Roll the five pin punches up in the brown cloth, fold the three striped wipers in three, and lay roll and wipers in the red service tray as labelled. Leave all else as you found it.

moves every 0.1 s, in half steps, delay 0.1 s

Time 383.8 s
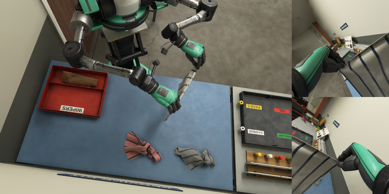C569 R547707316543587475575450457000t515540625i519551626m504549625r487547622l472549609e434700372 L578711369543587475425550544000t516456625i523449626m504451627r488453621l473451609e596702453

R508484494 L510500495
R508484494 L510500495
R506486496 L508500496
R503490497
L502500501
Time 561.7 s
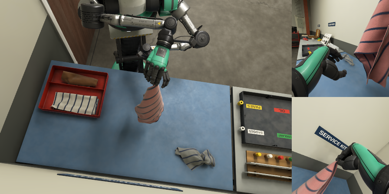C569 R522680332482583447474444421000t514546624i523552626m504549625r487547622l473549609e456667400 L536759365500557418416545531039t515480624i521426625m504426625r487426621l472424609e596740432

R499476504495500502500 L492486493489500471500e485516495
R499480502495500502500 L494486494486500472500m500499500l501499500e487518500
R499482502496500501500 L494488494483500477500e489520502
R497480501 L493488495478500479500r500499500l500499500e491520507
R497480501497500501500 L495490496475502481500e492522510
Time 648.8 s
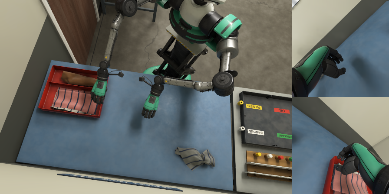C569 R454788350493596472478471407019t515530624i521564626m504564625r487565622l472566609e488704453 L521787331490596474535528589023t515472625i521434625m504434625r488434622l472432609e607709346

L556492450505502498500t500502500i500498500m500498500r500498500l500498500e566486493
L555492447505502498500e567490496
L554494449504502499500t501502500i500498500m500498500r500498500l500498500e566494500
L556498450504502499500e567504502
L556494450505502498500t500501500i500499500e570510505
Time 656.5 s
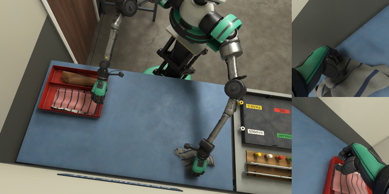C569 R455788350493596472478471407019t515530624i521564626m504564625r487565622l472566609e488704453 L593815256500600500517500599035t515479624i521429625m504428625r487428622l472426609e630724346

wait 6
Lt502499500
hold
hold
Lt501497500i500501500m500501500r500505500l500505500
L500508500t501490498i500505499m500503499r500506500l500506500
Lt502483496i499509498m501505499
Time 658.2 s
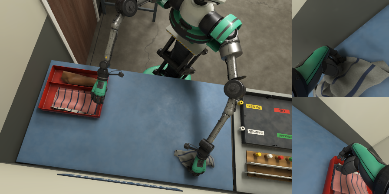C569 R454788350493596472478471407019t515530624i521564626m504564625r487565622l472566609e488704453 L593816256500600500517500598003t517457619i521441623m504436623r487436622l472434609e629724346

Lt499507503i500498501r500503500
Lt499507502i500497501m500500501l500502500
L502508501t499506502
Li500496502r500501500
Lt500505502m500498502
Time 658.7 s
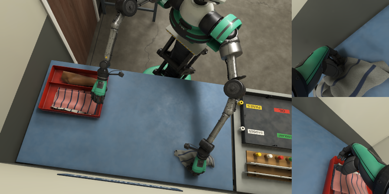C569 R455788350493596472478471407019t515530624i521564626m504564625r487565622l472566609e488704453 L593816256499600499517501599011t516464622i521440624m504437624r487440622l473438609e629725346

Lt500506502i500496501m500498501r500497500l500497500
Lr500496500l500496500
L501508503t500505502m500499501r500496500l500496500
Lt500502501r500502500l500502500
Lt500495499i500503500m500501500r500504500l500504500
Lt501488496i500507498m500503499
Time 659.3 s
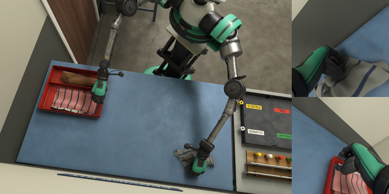C569 R455788350493596472478471407019t515530624i521564626m504564625r487565622l472566609e488704453 L593815256499600500517501599015t515466623i521437625m504436625r487438622l472436610e629724346

Lt501488496r500502500l500502500
Lt501487495i500507498m500504499r500502500l500502500
hold
Lt502485493i500509497m500504499
L499508502t502484493i500510497m500505499r500501500l500501500
Lt502483492i499511497m500505499r500501500
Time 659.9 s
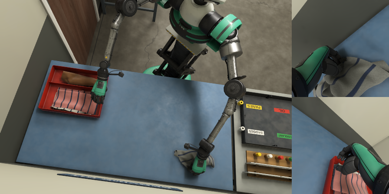C569 R455788350493596472478471407019t515530624i521564626m504564625r487565622l472566609e488704453 L593816256500600499517501599000t517456620i521442623m504440623r487442622l472440609e629725346

Lt502482491i499511496m501505498r500502500l500501500
Lt502481491i499512496m501506498r500502500l500502500
L501508503r500502500
Lm500506498
Lt502480490i500513495m500507498r500501500l500501500
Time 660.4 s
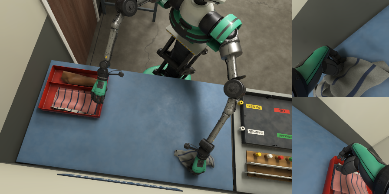C569 R455788350493596472478471407019t515530624i521564626m504564625r487565622l472566609e488704453 L593816256499600499517501599000t517455621i520443624m505442624r487444622l472442609e629725346

Lr500501500l500501500
Lr500501500l500501500
Li499514495r500501500l500501500
hold
L499508502t502479490
Lr500501500l500501500
Lm500507497
Lt502478489i499514494
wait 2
L499504504
L499498504
L501488503
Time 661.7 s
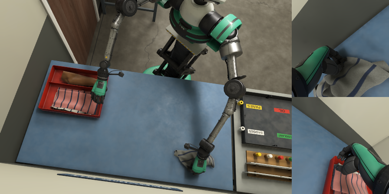C569 R455788350493596472478471407019t515530624i521564626m504564625r487565622l472566609e488704453 L593815256499600500517501599000t517455622i522443625m504442624r487447622l472445609e630724346

L502476505498502499500
L502468505
L502468507498500499500
L501468509496498501500
L503468510496498501500
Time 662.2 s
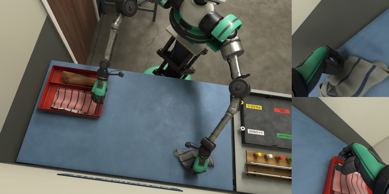C569 R455788350493596472478471407019t515530624i521564626m504564625r487565622l472566609e488704453 L593810257500600499518501598000t517455622i522443625m504442624r487447622l472445609e634720346

L502470511496500501500
L504472512496500501500
L505472515496498501500
L507470515495498502500
L507472515495500502500
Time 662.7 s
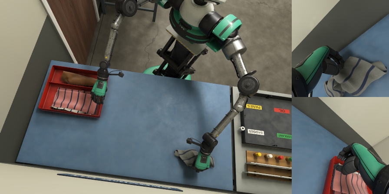C569 R455788350493596472478471407019t515530624i521564626m504564625r487565622l472566609e488704453 L594802260499600494516506598000t517455622i522443625m504442624r487447622l472445609e645715348

L507474515496500501500
L504482512
L501488509498500499500
L502494505
hold
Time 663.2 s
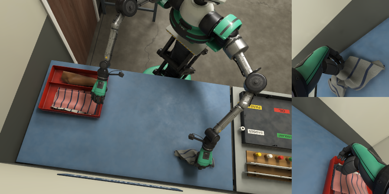C569 R455788350493596472478471407019t515530624i521564626m504564625r487565622l472566609e488704453 L595797263499600490516510598000t517455622i522443625m504442624r487447622l472445609e650713350

hold
L500500500
hold
Rt500499500l500501500
R504498499 L499498504499498502500
R513498500500498500500i500501500m500501500r500501500 L500494506497498501500
R523496502498496499500 L500488513496498501500
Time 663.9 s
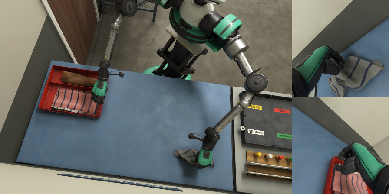C569 R455788350493596472479471407020t515529624i521564626m504564625r487565622l472567609e488704453 L595796263498599490516510598000t517455622i522443625m504442624r487447622l472445609e650713350

R530494500497496501500t500499500i500501500l500501500 L498484518496496501500
R534494501497496501500 L497482522496496501500
R538494501498496499500i500501500m500501500r500501500 L495480521496496501500
R538494501498494499500 L495480521496496501500
R539494499498494499500t500499500 L495480521495496502500
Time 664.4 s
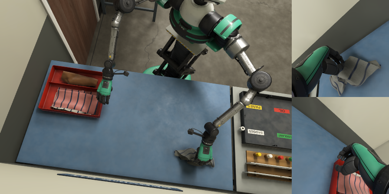C569 R465786350494595470483469406022t515528624i521565626m504566625r487566622l472568609e484704457 L594792269499599485512515598000t517455622i522443625m504442624r487447622l472445609e656713352

R539494499498494499500 L498482523496496501500
R539494499498494499500i500501500m500501500r500501500l500501500 L497482522494496500500
R538492501498494499500 L497480522494496500500
R538494501497496501500 L494480523495496502500
R538494501497496501500 L497480522495496502500
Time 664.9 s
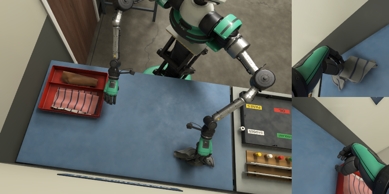C569 R473785350495595468487468406024t515527624i521566626m504567625r487567622l472569609e483704460 L593787273499598481509519598000t517455622i522443625m504442624r487447622l472445609e659712354

R536494500498494499500t500499500i500501500l500501500 L497482522496496501500
R536494500498494499500 L497482522496496501500
R534494499498496499500 L495482520496496501500
R526496498498496499500 L497486516
R517498500 L499492510497498501500
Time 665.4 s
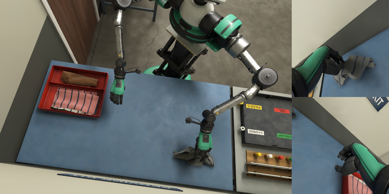C569 R483783349497594466491466406025t515527624i521567626m504567625r487567622l472569609e481705462 L592782279498597476505524597000t517455622i522443625m504442624r487447622l472445609e663712357

hold
hold
R500498500
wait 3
L497498501
R497500501 B500500501
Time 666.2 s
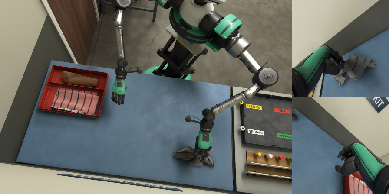C569 R484783349497594466492466406025t515527624i521567626m504567625r487567622l472569609e481705463 L592782279498597476505524597000t517455622i522443625m504442624r487447622l472445609e663712357

R496500505 L494498500 B500500502
R494500506500502500500 L491500501500502500500 B500500504
R494498506 L489500500 B500500505
R492498510500502500500 L487500500500502500500 B500500506
R490500511500502500500 L483498500500502500500 B500500506
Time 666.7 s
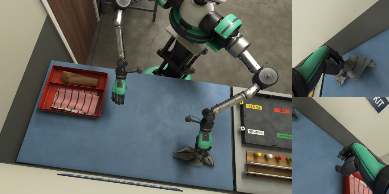C569 R484783349497594466492466406025t515527624i521567626m504567625r487567622l472569609e481706462 L592782279498597476504524597000t517455622i522443625m504442624r487447622l472445609e663712357

R487500512500504500500 L480498502500504500500 B500500508
R487500514500504500500 L478498501 B501500509
R486500516500504500500 L477500500500504500500 B501500510
R484500516500504500500 L472500501500504500500 B500500511
R483500517500504500500 L470500502500506500500e479494486 B500501512
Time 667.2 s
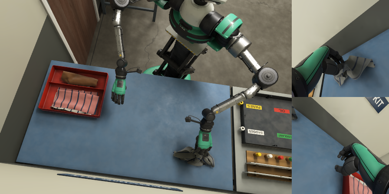C569 R484783349497594466492466406025t515527624i521567626m504567625r487567622l472569609e479706463 L591782279498597476505524597000t517455622i522443625m504442624r487447622l472445609e663712357

R482498521500506500500 L470498502e476490485 B500501513
R479498522500506500500 L466496501498506499500 B501500514
R478500522500506500500 L463500502500506500500 B500500516
R476500526500506500500 L461500503500506500500 B501500516
R476502527500506500500 L459498503500506500500 B500500517
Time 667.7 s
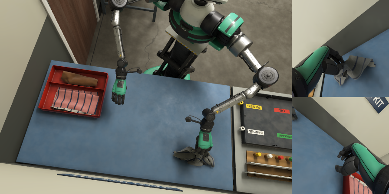C569 R484783349497594466492465407025t515527624i521567626m504567625r487567622l472569609e476706463 L592782280498597476504524597000t517455622i522443625m504442624r487447622l472445609e663711357

R476500527500506500500e491496520 L458498500500508500500 B501500518
R473500529500508500500e491490525 L455498501500508500500 B500501519
R473498529500508500500e489494530 L453498502500508500500 B501501519
R470498530500508500500e488502530 L451498502500508500500 B500500520
R470502532502508501500e488500534 L451500502500508500500 B501500521
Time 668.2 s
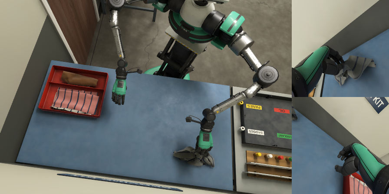C569 R485783349497594465492465407025t515527624i521567626m504567625r487567622l472569609e473706462 L592782279499597476504524597000t517455622i522443625m504442624r487447622l472445609e662710357

R467500533502508501500 L446500502500508500500 B500500522
R467496533500508500500 L444494502497508501500 B501500523
R468504536500508500500 L446504504500508500500 B500500523
R467500535500510500500 L444498502500510500500 B501501524
R464500536500510500500 L442498501500510500500 B501501524
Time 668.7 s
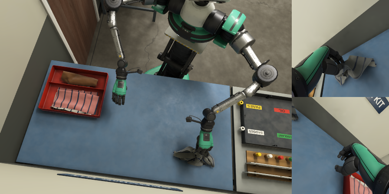C569 R485783349497594466493465406025t515527624i521567626m504567625r487567622l472569609e469707461 L593782280499597476504524597000t517455622i522443625m504442624r487447622l472445609e662710359

R466500537500510500500 L442498503500510500500 B501500525
R466500537500510500500 L440500502500510500500 B500500525
R465500539501508498500 L437498504498510499500e457498483 B500500525
R463500540501508498500e492496535 L437496504497510501500e457494483 B501501525
R461500539500510500500e491494537 L438498502499510502500 B501500526
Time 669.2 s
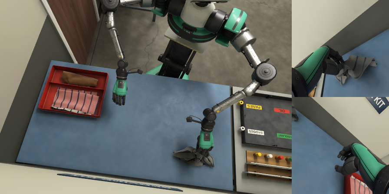C569 R486783349498594466493466406025t515527624i521567626m504567625r487567622l472569609e466708460 L593782280499597475504525597000t517455622i522443625m504442624r487447622l472445609e661710361

R462496536500510500500 L439498500500510500500 B501500526
R463502538502510501500 L438502502500510500500 B501500526
R463500540500510500500 L437498504500510500500 B501501526
R463498540500510500500 L438498502500510500500 B501501527
R463500540500510500500 L437500504500510500500 B500501527
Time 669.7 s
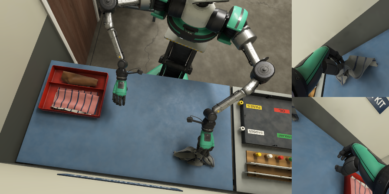C569 R486783348498594466493466406025t515527624i521567626m504567625r487567622l472569609e463708459 L594782279499597476504524597000t517455622i522443625m504442624r487447622l472445609e660710363

R463500540500510500500 L437498504500510500500 B500500526
R463500540500510500500 L437498504500510500500e459498490 B501500526
R463498540500510500500 L435498503497510501500 B501500526
R462500537500510500500 L437498499498510499500 B501501526
R464502536502510501500 L439502500500510500500 B500500525
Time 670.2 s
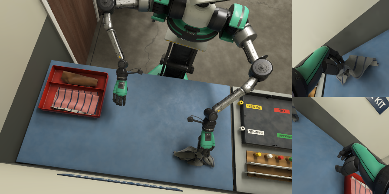C569 R486783348498594465494465406025t515527624i521567626m504567625r487567622l472569609e461709458 L595782280499597475503525597000t517455622i522443625m504442624r487447622l472445609e658711367

R464500536502510501500 L442498501500510500500 B501500525
R466500537500510500500 L442500503500508500500 B501500525
R463500538500510500500 L440498502500508500500e458502492 B501501525
R465502534500508500500 L442500501500510500500e460498492 B500501524
R467500535500508500500 L445498500499510502500 B500500523
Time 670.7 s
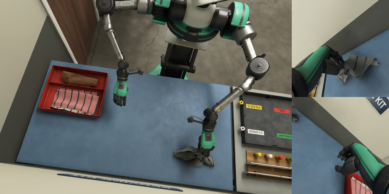C569 R487783347498594466494466406025t515527624i521567626m504567625r487567622l472569609e460711458 L595782280499597476502524597000t517455622i522443625m504442624r487447622l472445609e656712370

R468498536500508500500 L446498502499508502500 B501500523
R467500533500510500500 L446498504500508500500 B501500523
R468500531500510500500 L447498500498508499500 B501501522
R470500530500508500500 L449500499500508500500 B500500521
R470500530500508500500 L451500500500508500500 B500500520
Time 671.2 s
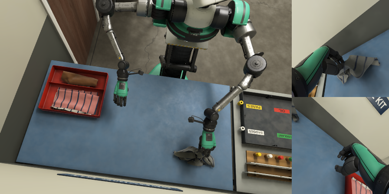C569 R487783347498594465494465406025t515527624i521567626m504567625r487567622l472569609e459713459 L596782280499597476502524597000t517455622i522443625m504442624r487447622l472445609e654714374

R473500529500506500500 L455498501500508500500e467498497 B500500520
R473500529500506500500 L454498503500508500500 B501501519
R474500525501506498500 L458498500498506499500 B501501518
R475500523502508501500e505512535 L460502499500506500500 B501500516
R478500522502506501500 L464500500500506500500 B500500516
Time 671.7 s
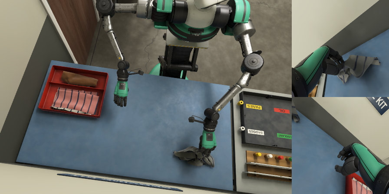C569 R488783346498594466495466406025t515527624i521567626m504567625r487567622l472569609e460715459 L597782280500597475502525597000t517455622i522443625m504442624r487447622l472445609e652714377

R478500522500506500500 L463498502500506500500 B500500515
R477500524500506500500 L466498501498506499500 B500500514
R482498521500506500500 L468498501499506502500 B501500513
R483500517500504500500 L473500499500504500500 B501500513
R485500514500504500500 L475500500500504500500 B500500511
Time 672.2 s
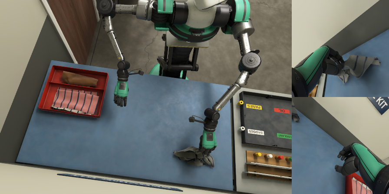C569 R488783346498594466495466406025t515527624i521567626m504567625r487567622l472569609e461717460 L597782280499597475502525597000t517455622i522443625m504442624r487447622l472445609e649716380

R485500514500504500500 L477502500 B500500510
R487500514 L476498502500504500500 B500501509
R489500513500502500500 L481498500 B500501508
R490500509500502500500 L485498499500502500500 B500500506
R493498508500502500500 L489500500500502500500 B500500505
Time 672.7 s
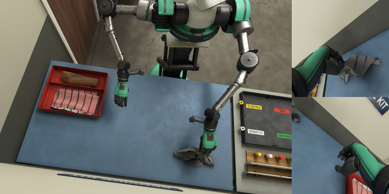C569 R488783346498594466495466406025t515527624i521567626m504567625r487567622l472569609e461717460 L597782280499597476501524597000t517455622i522443625m504442624r487447622l472445609e648717381

R494500506500502500500 L490498499 B501500505
R494500504 L492500499
L496500501 B500500502
Le497494501
L499498502
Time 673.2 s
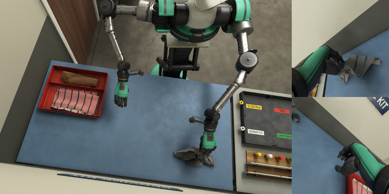C569 R488783346498594466495466406025t515527624i521567626m504567625r487567622l472569609e462718460 L598782280500597476501524597000t517455622i522443625m504442624r487447622l472445609e647717382

hold
hold
hold
hold
hold
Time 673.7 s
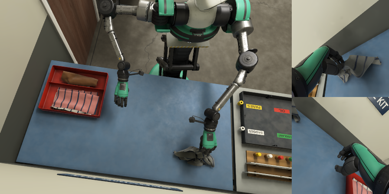C569 R488783346498594466495466406025t515527624i521567626m504567625r487567622l472569609e461717460 L598782280500597476501524597000t517455622i522443625m504442624r487447622l472445609e647717382

hold
R502500501 L498496506
R507500498500498500500 L496494511498498499500
R514500496498494499500 L493490519497496501500
R518498496498492499500 L493486527497496501500
R521498495498490499500 L491484533496496499500
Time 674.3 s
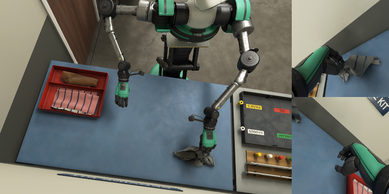C569 R489783346499594465497465406025t515527624i521567626m504567625r487567622l472569609e461717460 L597781282500597475500525597000t517455622i522443625m504442624r487447622l472445609e649716382

R523500495497490501500 L492484535496494499500
R523500493497490501500 L492488535496494499500
R523500493498490499500 L492488535497494501500
R523498493498490499500 L492488535497494501500e511484500
R523500493498490499500 L492490535496494499500
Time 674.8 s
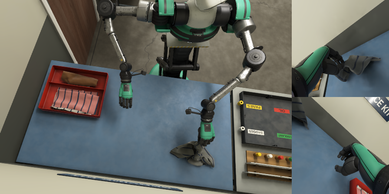C569 R495783344502593464505464407025t515527624i521567626m504567625r487567622l472569609e461717457 L595777291501596472495529596000t517455622i522443624m504443624r487447622l472445609e655712382

R526498492498490499500 L491494537496494499500
R524500491498490499500 L494494536498494499500
R526500492498488499500 L494494534498494499500
R526500492497488501500 L494496536498494499500
R527502490497488501500 L493498538498494499500
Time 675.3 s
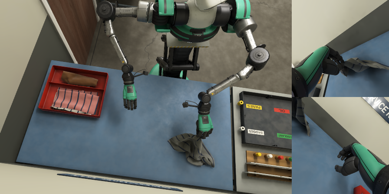C569 R503783342506592463515462409025t515527624i521567626m504567625r487567622l472569609e461716452 L593775300504595469489532594000t517455622i522443624m504443624r487447622l472445609e658709383

R527502490498488499500 L496498537500494500500e504490501
R527504490498488499500 L496498537500492500500
R529504489498488499500 L496498537498492499500
R529506489498488499500 L495500539498494499500
R529504489498488499500 L498498537500494500500
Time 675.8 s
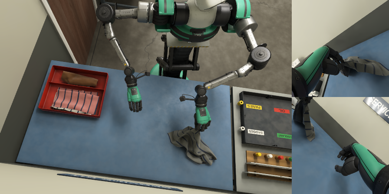C569 R510785339510592462525460412025t515527624i521567626m504567625r487567622l472569609e461715445 L591775310506594467484533593000t518455622i522443624m504443624r487447622l472445609e658708383

R529504491498488499500 L498498537500494500500
R527504490500490500500 L498498535498494499500
R520504492500492500500 L499500527498494499500e498496499
R515502495 L498500516e498496499
R507500498498498499500 L499500508e498498499
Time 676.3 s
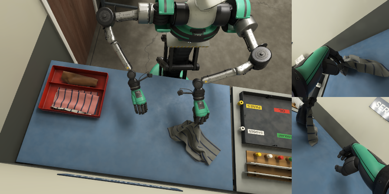C569 R517786337514592462532460414025t515527624i521567626m504567625r487567622l472569609e461714439 L591775318508594467479534592000t518455622i522443624m504443624r487447622l472445609e659708383

Le500498500
hold
hold
hold
hold
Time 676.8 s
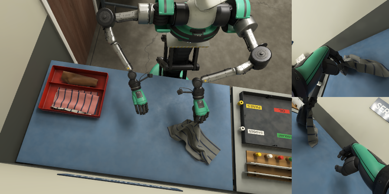C569 R517786337515591462533459415025t515527624i521567626m504567625r487567622l472569609e461714439 L591775319508594467479534592000t518455622i522443624m504443624r487447622l472445609e659708383

hold
hold
R507500498501500498500
R515502495501500496500
R527506490501502492500
R536508487500504489500
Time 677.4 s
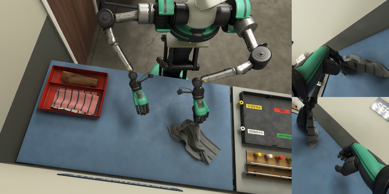C569 R519786336516591462532459415025t515527624i521567626m504567625r487567622l472569609e461714438 L591775319508594467479534592000t518455622i522443624m504443624r487447622l472445609e659708383

R543510485498504487500
R543510485499504485500e511510463 L500498500
R543512485499504485500
R543516485501504485500
R541516485499504485500
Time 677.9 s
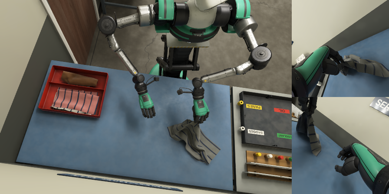C569 R530789332526588461523455414025t515527624i521567626m504567625r487567622l472569609e463715428 L591774319508594467479534592000t518455622i522443624m504443624r487447622l472445609e659708383

R539518486499504485500 L500498500
R539520486499504485500
R539520486499504485500 L501496503
R537522485501504485500
R534522487500504487500
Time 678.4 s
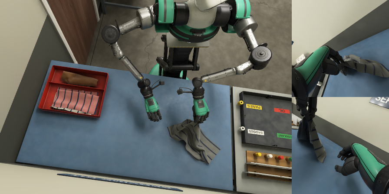C569 R541794329536584460514453413025t515527624i521567626m504567625r487567622l472569609e468720419 L591774319508594467479534592000t518455622i522443624m504443624r487447622l472445609e659707383

R534524487498504487500 L501498498
R532524486498506487500e522522467
R532528486500506487500 L500496500
R532528486500504487500
R530532487498504487500 L502494501
